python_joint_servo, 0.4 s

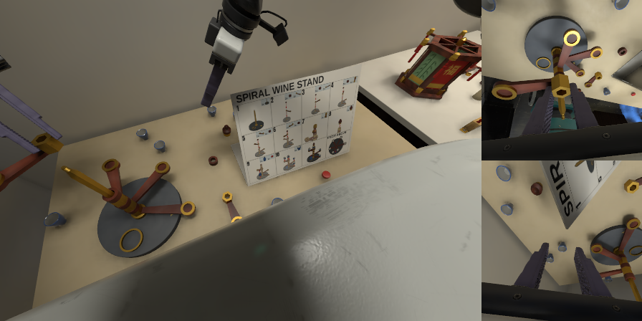R joints 114 41 -107 99 111 -60 -7, 525 -102 259, 22 38 -90, -87 50 0, 47. L joints 101 35 -94 55 125 -115 -118, 479 243 286, -46 -31 -84, 55 -83 0, 30. Torso joints 389. Base. Head -23 57. Camera 134 -27 544, 50 -21 -84, -39 -92 0
right.servo_j([1.983, 0.722, -1.876, 1.720, 1.929, -1.052, -0.129])
right.gripper.move(0.047)
left.servo_j([1.767, 0.617, -1.646, 0.962, 2.189, -2.010, -2.067])
left.gripper.move(0.030)
torso.move(0.389)
base.move(0.000, 0.000, 0.000)
head.move(-0.400, 1.000)

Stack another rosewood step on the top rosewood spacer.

right.servo_j([1.982, 0.723, -1.877, 1.721, 1.928, -1.051, -0.128])
left.servo_j([1.972, 0.533, -1.964, 1.046, 2.372, -2.009, -2.318])
left.gripper.move(0.000)
